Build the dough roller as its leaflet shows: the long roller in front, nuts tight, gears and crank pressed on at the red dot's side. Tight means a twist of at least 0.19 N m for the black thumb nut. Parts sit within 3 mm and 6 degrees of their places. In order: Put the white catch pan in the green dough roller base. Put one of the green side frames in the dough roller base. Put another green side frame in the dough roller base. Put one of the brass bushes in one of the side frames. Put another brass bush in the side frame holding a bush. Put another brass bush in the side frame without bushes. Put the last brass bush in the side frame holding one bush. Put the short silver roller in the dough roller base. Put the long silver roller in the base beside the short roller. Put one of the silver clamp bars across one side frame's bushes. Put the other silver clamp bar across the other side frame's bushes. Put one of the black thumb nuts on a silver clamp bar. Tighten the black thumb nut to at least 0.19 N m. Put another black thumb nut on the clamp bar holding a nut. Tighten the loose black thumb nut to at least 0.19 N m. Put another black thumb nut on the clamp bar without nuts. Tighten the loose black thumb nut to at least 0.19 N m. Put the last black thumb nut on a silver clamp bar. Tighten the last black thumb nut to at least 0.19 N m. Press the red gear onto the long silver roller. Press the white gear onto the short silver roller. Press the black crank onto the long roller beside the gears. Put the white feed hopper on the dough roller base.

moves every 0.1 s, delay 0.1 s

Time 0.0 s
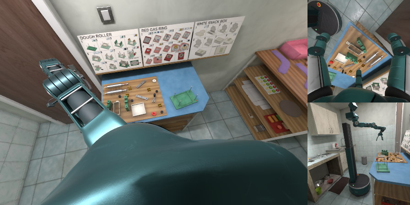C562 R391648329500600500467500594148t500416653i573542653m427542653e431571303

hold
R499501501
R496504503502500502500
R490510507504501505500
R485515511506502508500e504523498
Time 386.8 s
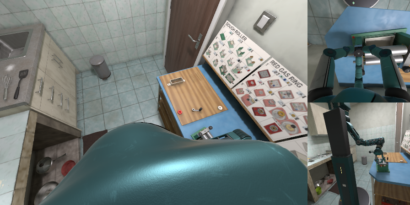C562 R597692259500600500514500599026t500477652i518510652m482511652e536633258

R499500501500457500500i502501501
R499500501500444500500
R499500500500441499500t500499500
R499500499501442499500
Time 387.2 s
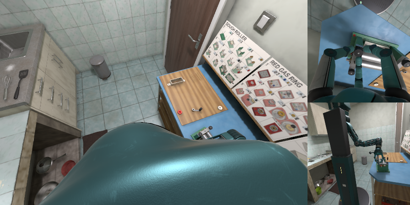C562 R597692259499600500464500593029t500477653i520511652m480511652e528637256

R500500499501442499500
R500500499500442499500
R500500499500445499500
R501500500500462499500
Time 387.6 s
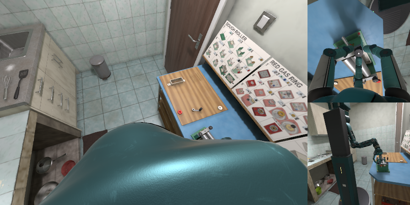C562 R597692259499600500407499537029t500476653i520511652m480511652e517641251

R501499500500483499500
hold
Rt500502500i499499500
Rt500505500i496498500m503498501
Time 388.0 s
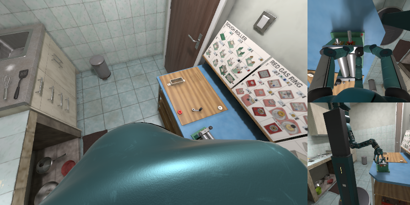C562 R598692259500600500400500503029t500476653i520511652m480511652e515642249

Rt500505500
Rt500505500i496497500m504498500
Rt500501499i498499499m502499499
Rt500507497i491495495m509495495
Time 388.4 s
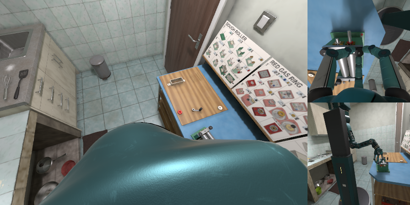C562 R598692259500600500400500504022t500481653i517510653m483510653e515642249

Rt500512494i484491491m515491491
R500500500t500514493i482490489m517490490
R500500500501501500500t500514493i481489489m518490490
R499500500501517500500t500514493i480488488m518489489
R499499500500539500500t500515492i479488487m519489488
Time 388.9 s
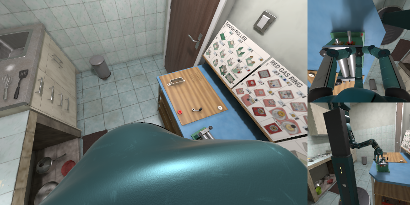C562 R597693259500600501400500506018t500483651i516509652m485509651e515642249

R499500500500553501500t500516491i478487486m520489488
R499500500500558501500t500519490i476486484m522487486
R499500501500560500500t500520489i474485482m524486484
R500499502499560500500m526485482
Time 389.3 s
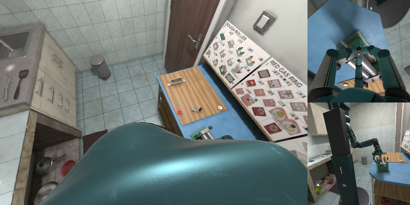C562 R597693259500600501429499571017t500484651i514508651m484509652e520641253

R501499502499560500500
R502499502500560501500t500518490i478487485m524486484
R501499499499545501500t500510496i490494495m510494495
Rt500501499i498499499m497502501
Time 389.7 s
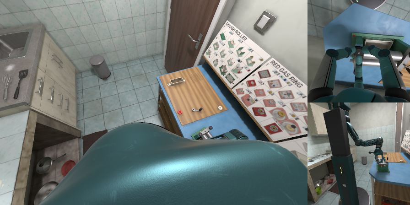C562 R598692258501600500503500600018t500482652i516509652m487508650e532635257

R498500501500506501500i498499499m496502501
R499500501t500499499i499499499m497502500
Rt500498499i500500499m498501500
Rt500498500m498501500
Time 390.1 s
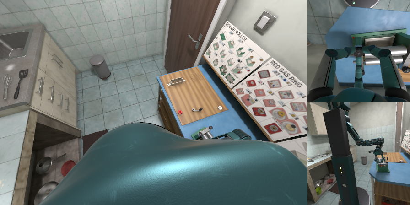C562 R598692259500600500513500599022t500481651i516509652m482510652e537633258

hold
hold
R500500500501484500500
R500500501501461500500
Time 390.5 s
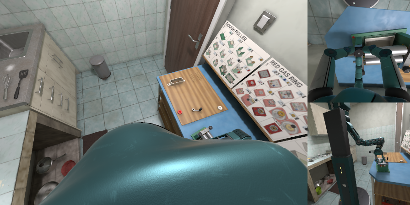C562 R597692259500600500512500599025t500479651i517510651m481511652e536633258

R499500501500445499500
R499500500499441499500t500501500
R499500499500442499500
R500500499500442499500
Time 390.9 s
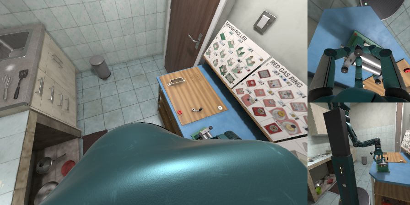C562 R597692259500600500441500580026t500479652i517510651m481511652e525638255

R500500499500442499500
R500500499500443499500
R500500499500458499500
R501500500500479499500
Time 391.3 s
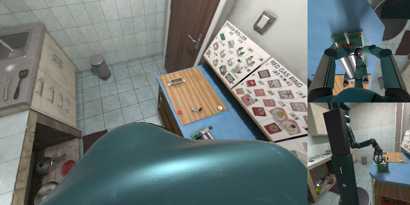C562 R597692259500600500401500513025t500480651i517510651m481511652e516642250

R500500500
Rt500498501i502501501m499501501
R500500500t500503501m503498501
Ri502501501
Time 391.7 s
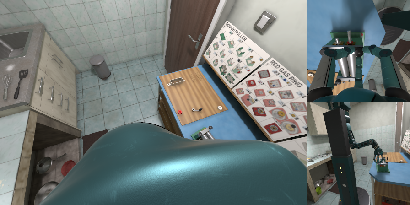C562 R597692259500600500400500503026t500479652i518510652m480511652e515642249

Rt500505500m504498500
Rt500501499i499500500m501499499
Rt500510495i487493494m512493493
Rt500518490i478487487m522487486
Rt500516491i481489489m519489488
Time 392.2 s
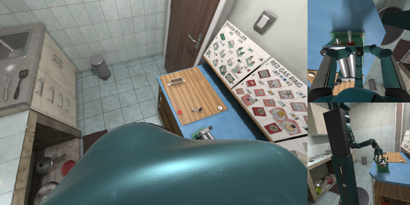C562 R598692259500600500400500504021t500482652i517510651m484509652e515642249

Rt500516492m519489489
R499499500500514500500
R498499500500535500500
R499499500500551500500t500518491i480488488m522487486
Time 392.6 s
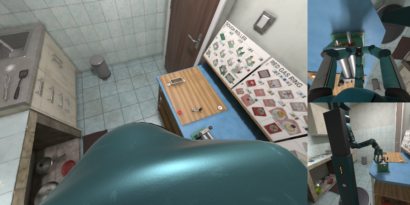C562 R597693259500600500401500516018t500484651i516509651m485509651e515642250

R499500501500558500500t500520489i477487485m525485483
R500499500500560500500t500523486i476486483m526484481
R499500500500560501500t500523487m524485483
R498500499500560501500t500521488m521487485
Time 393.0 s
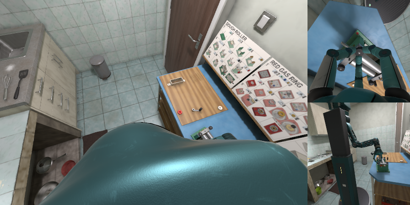C562 R598693259501600501443500582017t500484651i517510651m487507650e522640253

R497500500500560501500t500521488i473484482m522486484
R499499501499548501500i473484481m525485482
R500500500499526502500i476485483m526484482
hold
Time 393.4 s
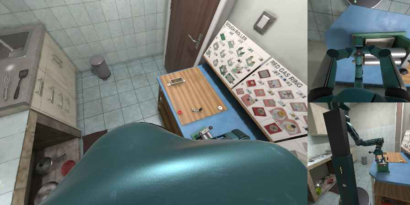C562 R598692258501600500510500599017t500484651i516509651m486508651e535634258

Ri474484482m524485483
R498499501
R498499501500501500500
hold
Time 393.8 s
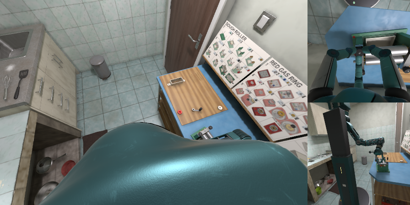C562 R598692259500600500512500599017t500484651i516509651m486508651e536633258

hold
Rt500511495i486491493m513492493
Rt500501500i499500500m501500500
Rt500499500i501500500m499500500
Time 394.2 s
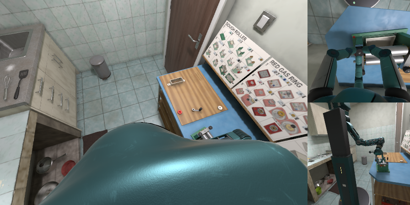C562 R598692258500600500513500599018t500484651i517510651m486508651e536633258

Rt500499499i501501499m499501499
Rt500498499i501501499m499501499
hold
hold
Ri499500501
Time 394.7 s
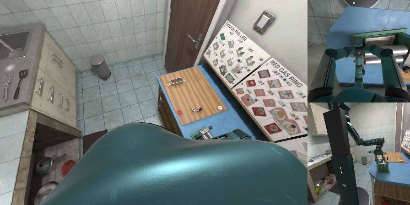C562 R597692259500600500513500599024t500480651i519511651m483510651e536633258

R500497501i498499500
R500491502
R496484508500496500500t500493500i505503500m494503500
R490480519500489500500t500489501i508504501m492505501
R485482528500483500500t500491501m492505501
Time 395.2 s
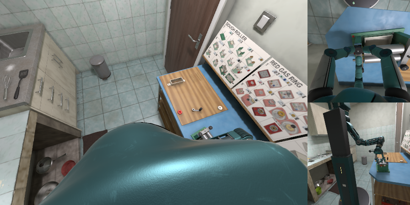C562 R597689260500600500511500599025t500479651i518510651m482510651e535633258

R483487533500481500500i505503501m495503501
R482493533500481500500
R484497531501482500500
R485498529501482500500
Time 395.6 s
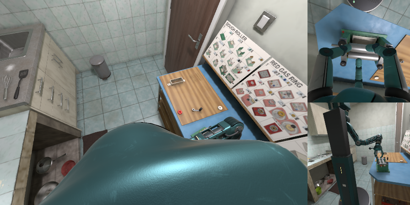C562 R591683272500600500486500599043t500470652i526515652m475515652e529636262

R486499528500483500500
R486499528500483500500
R485499529500484500500
R485498529500484500500
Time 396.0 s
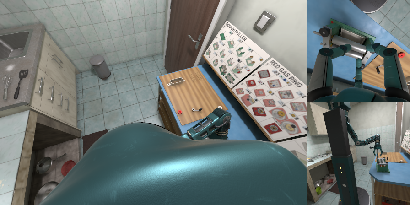C562 R584683284500600500462500593043t500470652i526515652m474515652e523637265

R485498528500483500500
R486499528501483500500
R485500528501484500500
R485504530501483500500
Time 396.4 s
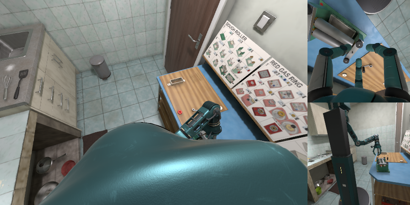C562 R578682296501600500441500581043t500470652i526515652m474515652e519638268

R483510532500481500500
R483515532500481501500
R485515529500483500500
R487514526501485500500
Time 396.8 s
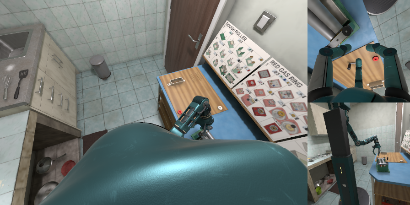C562 R571686310500600500421500561044t500470652i526515652m474515652e515638271

R487514525501485500500
R487514526501485500500
R486513527500485500500
R486513527500485500500
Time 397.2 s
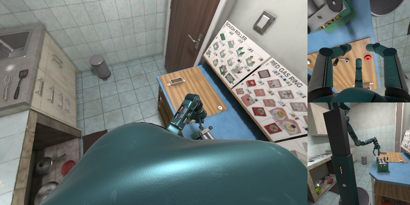C562 R566692320500600500411500545044t500470652i526515652m474515652e513638273

R486514527501485500500
R487515526501484500500
R487514526501484500500
R486514527500484500500
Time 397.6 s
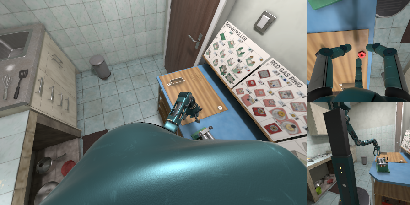C562 R561698331500600500403500524044t500470652i526515652m474515652e512637277

R485515529500484500500
R486514526501485500500
R489511520501488500500
R494506512501493500500
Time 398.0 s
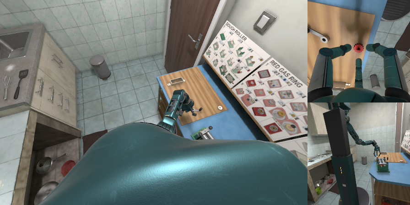C562 R555703342500600500400500502044t500470652i526515652m474515652e511635283

R498502505
hold
R500500499500500500500
R500500500
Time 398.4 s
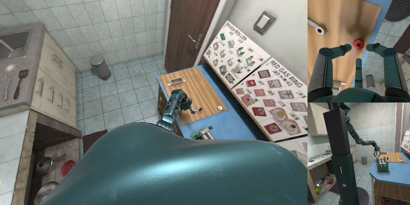C562 R553705345500600500400500495044t500470652i526515652m474515652e511634285

hold
hold
hold
R500505499
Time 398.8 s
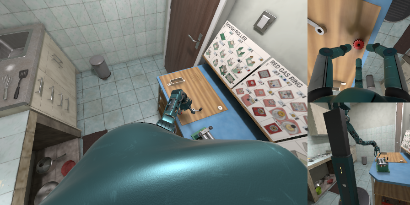C562 R553705345500600500400500495044t500470652i526515652m474515652e511634285

R500511499
R501519499
R501523500
R500521500
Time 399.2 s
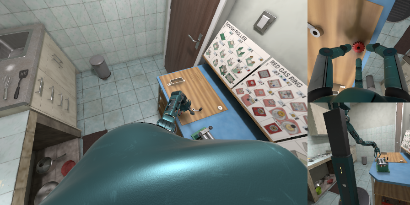C562 R554711345500600500400500495044t500470652i526515652m474515652e511633286

R500515500
R500507500
hold
hold
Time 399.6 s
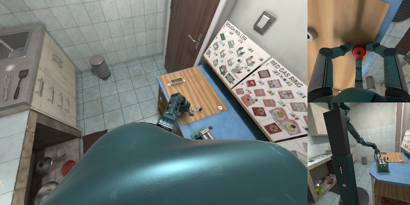C562 R554716345500600500400500495044t500470652i526515652m474515652e512631289

Rt500502500i499499500m502499500
Rt500508500i494496500m506496500
Rt500511500i491495500m510495500
Rt500510500i490495500m509495500
Rt500502499i497498499m504498499
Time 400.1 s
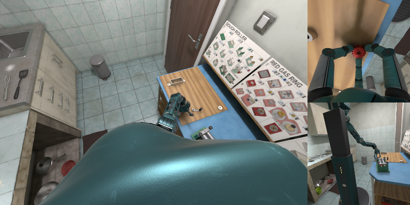C562 R554716345500600500400500495032t500476652i522513652m479512652e512631289

Rt500508496i489494494m511494494
Rt500514492i482490489m518489489
Rt500515492i481489489m519489489
Rt500514493i482490490
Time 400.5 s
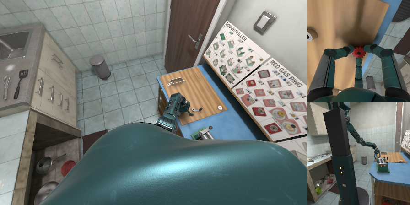C562 R554716345500600500400500495029t500478652i520512652m480511652e512631288

Rm518490490
hold
hold
R500494500
R501488500
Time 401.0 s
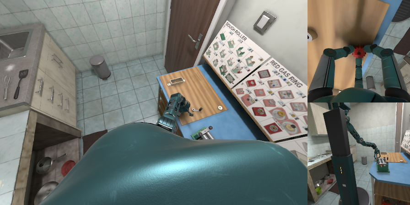C562 R554716345500600500400500495029t500478651i520512651m481511652e512631288

R504478497500501500500
R507471492500502500500
R511471487500504500500
R515475485500505500500
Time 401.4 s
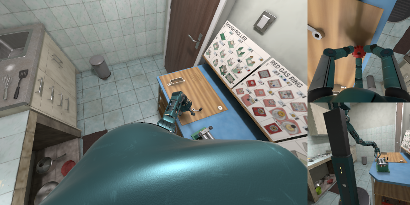C562 R555708343500600500400500497029t500478651i520512651m481511652e511634284

R516478484499506500500
R516480484499506500500
R516480484500506500500
R515479485500505500500
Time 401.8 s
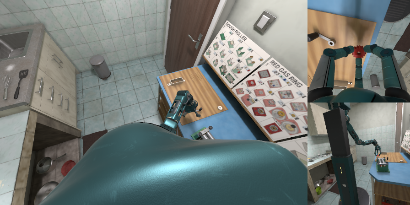C562 R561698337500600500400500504029t500478651i520512651m481511652e512636280

R515479484500505500500
R515480484499506500500
R515480484499506500500
R516479485500505500500
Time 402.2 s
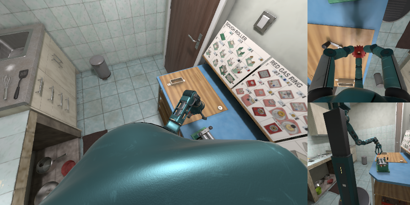C562 R568690330500600500401500512029t500478651i520512651m481511652e514636277

R516479484500505500500
R515480484500506500500
R515479484499506500500
R515479484499506500500
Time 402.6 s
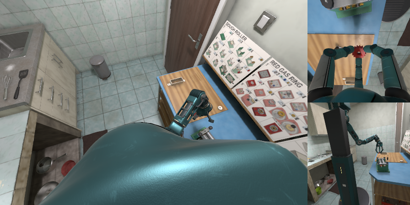C562 R574681324500600501402500520029t500478651i520512651m481511652e517636276

R515479485500505500500
R516480485500505500500
R516480484500505500500
R515479484499506500500
